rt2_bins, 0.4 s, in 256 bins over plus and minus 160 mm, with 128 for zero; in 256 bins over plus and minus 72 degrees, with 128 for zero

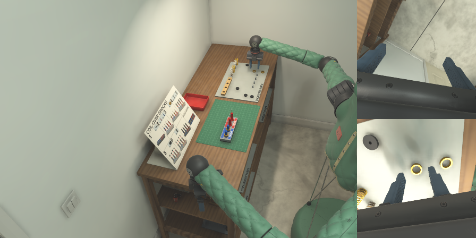R 409 -954 47, 0 0 -100, -95 33 0, 45. L 821 257 231, 0 0 -100, 0 100 0, 110. Base. Camera 755 1018 1395, 10 -73 -67, -99 -3 -12

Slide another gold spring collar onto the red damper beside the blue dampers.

0 129 128 121 128 128 128 152 128 128 128 128 128 128 0 128 128 128
